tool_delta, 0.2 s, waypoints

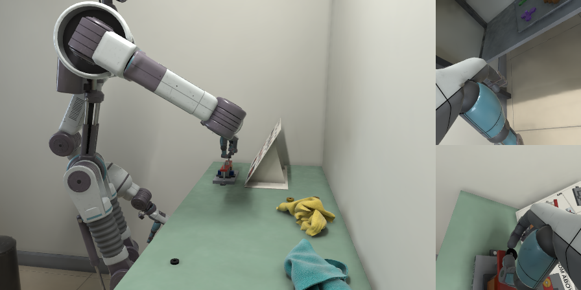R 55 417 1770, -2 100 3, 54 -2 84, 7, tips 24 38 133, 27 75 135, 9 55 79. L -273 836 1729, -9 99 14, -98 -6 -19, 119, tips 22 14 152, 30 -130 154, 6 -130 154. Camera 1281, 0 20 98, 100 0 0

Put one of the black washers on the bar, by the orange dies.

R499500508500500500493t501512495i501489495m500500500 L500500500t500500500
